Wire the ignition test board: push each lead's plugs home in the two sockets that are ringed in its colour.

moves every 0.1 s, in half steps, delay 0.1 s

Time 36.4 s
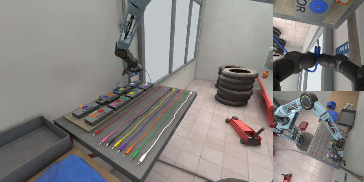C523 R493568507526569568406501535001t500485658i530607671m500509660r470595676e523451381

R504550498504488500500
R503524499
hold
R502500501
hold
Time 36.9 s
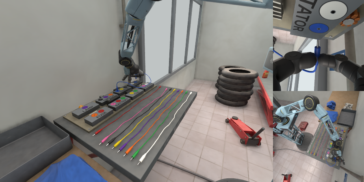C523 R493576507521567571404500528001t500485658i530607671m500509660r470595676e519458378

R500500500500498500500
R503500499
R500506496
R496516491
R496520491
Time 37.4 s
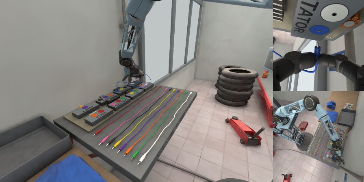C523 R493577507520567571404500527001t500485658i530607671m500509660r470595676e519458377

R498518495
R499510497
R499506497
R499506497
R499504497
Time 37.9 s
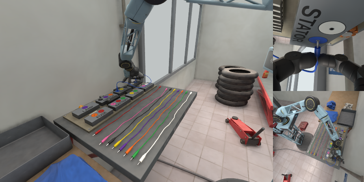C523 R492581505520567571404500527001t500485658i530607671m500509660r470595676e518461376

R499502497
R498502495
R498502492499500502500
R497500489497500501500
R497500485
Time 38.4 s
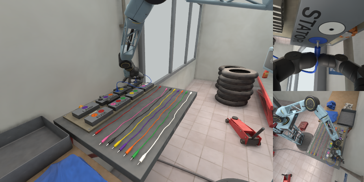C523 R492580505520568571404500527001t500485658i530607671m500509661r470595676e518461376

R495498481497500501500
R493498480496500502500
R492498482495500502500
R495500484
R496502486496500500500t500511493i500501499m500480486r500499500
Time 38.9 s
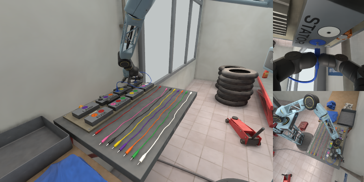C523 R491580501519570569404500527002t500485658i530607671m500510661r470595676e519457375

R498500492
R501500498
hold
hold
hold
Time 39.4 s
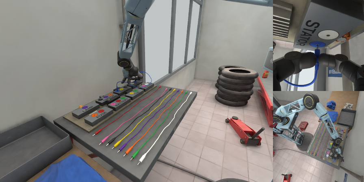C523 R491580499519571568404500527002t500485658i530604673m500510661r470594676e519456375

hold
hold
hold
R500502500t500517489m500472479r500502499
R500504500t500520486m500468473
R500506500t500522485m500466472r500501500
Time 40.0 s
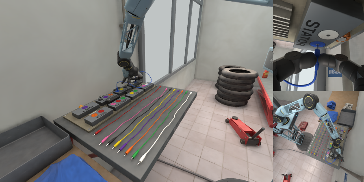C523 R491580500519571568404500527002t500485658i530604673m500510661r470595676e519456375

R500512500
R500516500
R500522500
R499526502
R501528503
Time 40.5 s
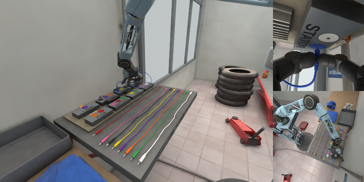C523 R491582499519571568404500527001t500484659i530604673m500509661r470595676e519457375

hold
R502512501t500524483i500504497m500467474r500499500
hold
hold
hold
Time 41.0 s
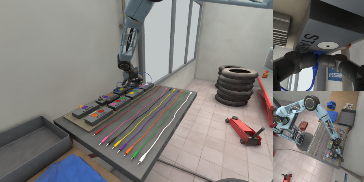C523 R491584499519571568404500527001t500484660i530602674m500509660r470594676e518459376

hold
hold
hold
hold
hold
R501504503t500514491i500504498m500479486
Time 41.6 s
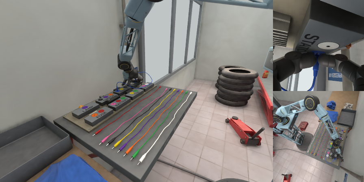C523 R491584499519571568404500527001t500484660i530602674m500509661r470594676e518459376

Rt500501499i500501500m500497499
R501502503t500499500m500501500
Rt500499500
Rt500498500
R501496503m500502500
R502480505t500495500i500506497m500506500r500506497
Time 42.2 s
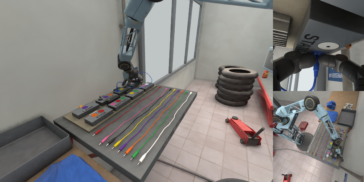C523 R491584499519571568404500527003t500484659i530600675m500510661r470594676e518459376

R504462509t500493499i500509495m500510499r500518491
R504462509t500493498i500513491m500507499r500520489
R504476509t500497499i500516488r500519488
R502490505t500502500i500510492r500512491
Ri500510493r500510492
